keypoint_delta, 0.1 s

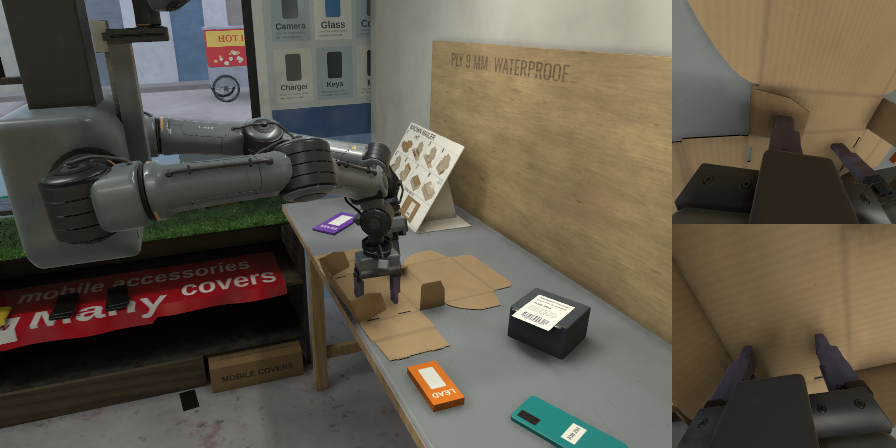R 78 622 1056, 0 100 0, 97 0 25, 75. L 135 606 1212, 11 94 -31, 31 -33 -89, 0. Base. Camera 637, -1 37 93, 100 3 0

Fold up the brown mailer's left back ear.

R499512499497500500505500503 L497473509494508518490506527 B500500500
